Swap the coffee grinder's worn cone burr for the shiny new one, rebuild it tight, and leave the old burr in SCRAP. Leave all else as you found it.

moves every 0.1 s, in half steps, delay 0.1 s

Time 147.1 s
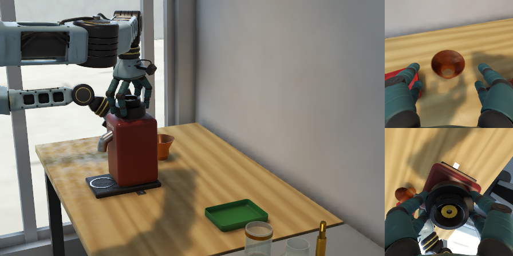C519 R462605595500600500431500427068t519459631i519543631m481543631r481458631e454548519 L466639640581557511513500401102t519559631i519441631m481441631r481559631e349602609

R498498498500648500500
R498498498500648500500
R498498498500648500500
R498498498500646500500
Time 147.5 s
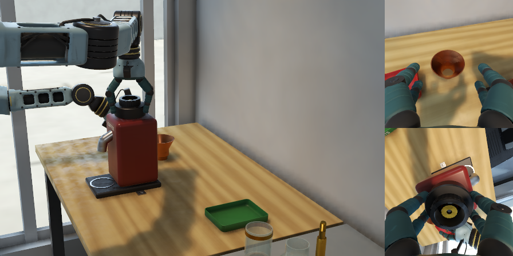C519 R462605595500600500400500494068t519459631i519543631m481543631r481458631e453549519 L466639640581557511513500401102t519559631i519441631m481441631r481559631e349602609

R498498498500644500500
R498498498500630500500
R498498498500610500500
R498498500500572500500
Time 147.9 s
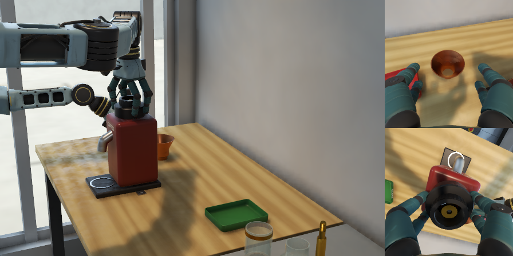C519 R462605595500600500429500570068t519459631i519543631m481543631r481458631e453550518 L466639640581557511513500401102t519559631i519441631m481441631r481559631e349602609

hold
hold
hold
hold
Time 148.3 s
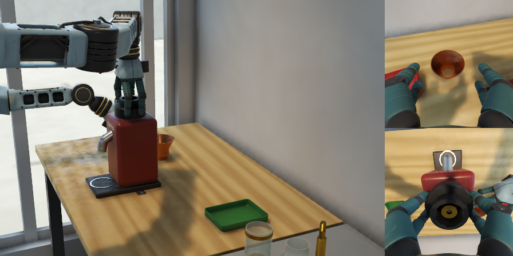C519 R461605595500600500462500593068t519459631i519543631m481543631r481458631e453550518 L466639639581557511513500401102t519559631i519441631m481441631r481559631e349602609

Rt500521497i501467494m501467494r501531494
R498498500500496500500t500507500i500489500m500488500r500511500
R498498500500482500500t500499500i500501500m500501500r500499500
R498498498500462500500t500497500i500503500m500503500r500497500
R498498498500434500500t500496500i500505500m500505500r500496500
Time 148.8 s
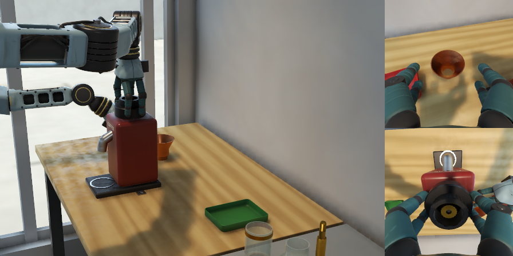C519 R461605595500600500458500591072t519456631i519544632m481544631r481456631e453550519 L466639640581557511513500401102t519559631i519441631m481441631r481559631e349602609

R498498498500410500500t499492500i500508500m500508500r500494500
R498500498500388500500m500507500r500494500
R500500498500372500500t499496501i500503500m500502500r500497500
R500500498500364500500t500500501
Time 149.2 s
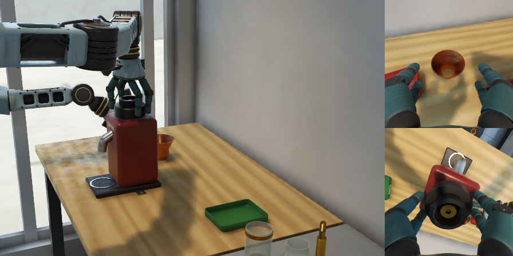C519 R461605595500600500418500558086t519449631i519551632m481551632r481450631e453550519 L466639640581557511513500401102t519559631i519441631m481441631r481559631e349602609

R500498498500362500500
R498498498500362500500
R497498496500362500500
R497498496500360500500
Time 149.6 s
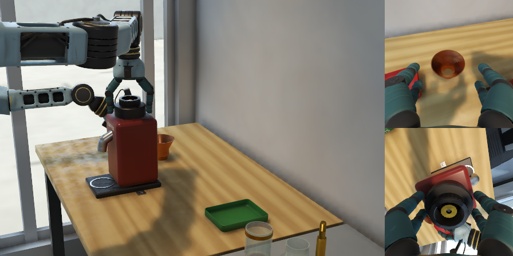C519 R461605595499600500402499482085t519449632i519551632m481550631r481450631e453549519 L466639640581557511513500401102t519559631i519441631m481441631r481559631e349602609

R499498496500360500500
R500498498500360500500
R498500498502362500500
R498500498502362500500
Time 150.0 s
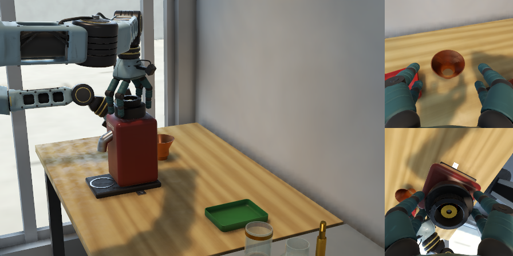C519 R462605595499600499446499416085t519449632i519551632m481550631r481450631e453548519 L466639640581557511513500401102t519559631i519441631m481441631r481559631e349602609

R498498498502362500500
R500498498500360500500
R500498498500360500500
R499498496500360500500
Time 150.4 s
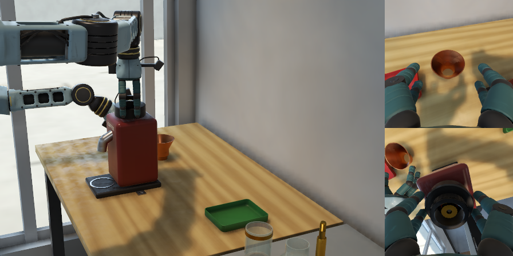C519 R461605595500600500523500403085t519449632i519551632m481550631r481450631e453548519 L466639640581557511513500401102t519559631i519441631m481441631r481559631e349602609

R497498496502362500500
R497498496502362500500
R498500498500364500500
R500500498500376500500
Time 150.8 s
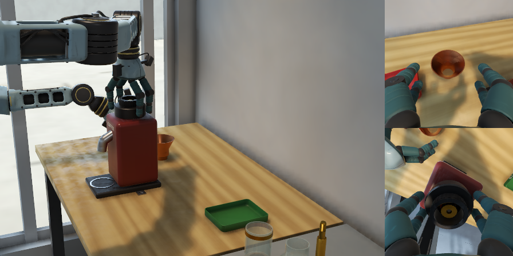C519 R461605595500600500586500449085t519449632i519551632m481550631r481450631e454547519 L466639640581557511513500401102t519559631i519441631m481441631r481559631e349602609

R498500498500396500500
R500498498500432500500
hold
R500498498500488500500
